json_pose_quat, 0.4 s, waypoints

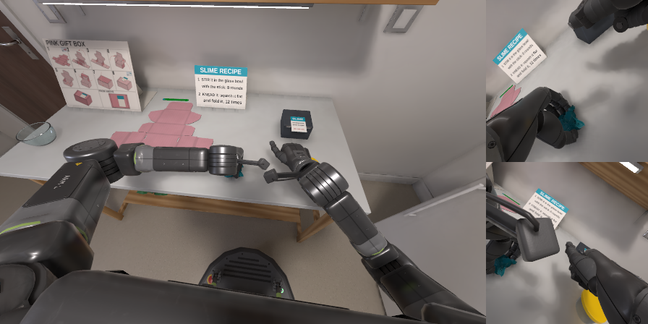R 434 -74 883, 29 16 -94, 95 10 31, 0, tips 54 100 78, 23 46 56, 5 45 53, -12 42 47, -29 44 50. L 437 76 816, 0 0 -100, -100 0 0, 38, tips 15 -19 125, 21 -72 125, 4 -73 125, -12 -71 122, -27 -73 109. Base. Head 7 50. Camera 105 10 1331, 58 8 -81, 12 -99 -1
{"right": {"position": [0.434, -0.074, 0.883], "rotation": [0.056, 0.653, 0.738, 0.159], "gripper": 0.000, "thumb": [0.054, 0.100, 0.078], "index": [0.023, 0.046, 0.056], "middle": [0.005, 0.045, 0.053], "ring": [-0.012, 0.042, 0.047], "little": [-0.029, 0.044, 0.050]}, "left": {"position": [0.437, 0.076, 0.816], "rotation": [0.001, -0.709, 0.706, 0.003], "gripper": 0.038, "thumb": [0.015, -0.019, 0.125], "index": [0.021, -0.072, 0.125], "middle": [0.004, -0.073, 0.125], "ring": [-0.012, -0.071, 0.122], "little": [-0.027, -0.073, 0.109]}, "base": [0.000, 0.000, 0.000], "head": [0.123, 0.871]}

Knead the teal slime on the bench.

{"right": {"rotation": [0.056, 0.652, 0.739, 0.159], "thumb": [0.054, 0.101, 0.078], "index": [0.023, 0.048, 0.056], "middle": [0.005, 0.046, 0.052], "ring": [-0.012, 0.043, 0.046], "little": [-0.029, 0.044, 0.049]}, "left": {"position": [0.440, 0.074, 0.816], "gripper": 0.003, "thumb": [0.017, -0.045, 0.118], "index": [0.021, -0.058, 0.122], "middle": [0.004, -0.064, 0.123], "ring": [-0.012, -0.066, 0.122], "little": [-0.027, -0.068, 0.109]}}
